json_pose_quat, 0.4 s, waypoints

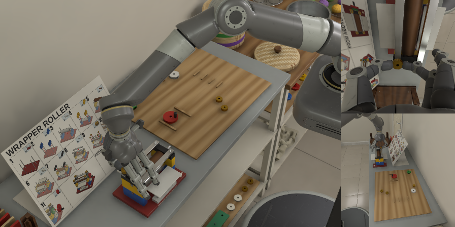R 561 474 135, -1 -1 -100, -99 16 0, 19, tips 0 -23 157, 30 95 176, 0 19 159, -30 108 170. Base. Camera -48 1265 1397, 34 -61 -71, -88 -47 -2
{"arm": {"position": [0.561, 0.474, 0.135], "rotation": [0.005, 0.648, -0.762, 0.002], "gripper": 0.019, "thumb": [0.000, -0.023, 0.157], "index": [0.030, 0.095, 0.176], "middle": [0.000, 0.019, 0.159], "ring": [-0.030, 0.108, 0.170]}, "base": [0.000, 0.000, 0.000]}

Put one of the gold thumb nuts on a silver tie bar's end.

{"arm": {"position": [0.561, 0.474, 0.136], "rotation": [0.011, 0.647, -0.762, 0.005], "gripper": 0.023, "thumb": [0.000, -0.026, 0.157], "middle": [0.000, 0.021, 0.160]}}
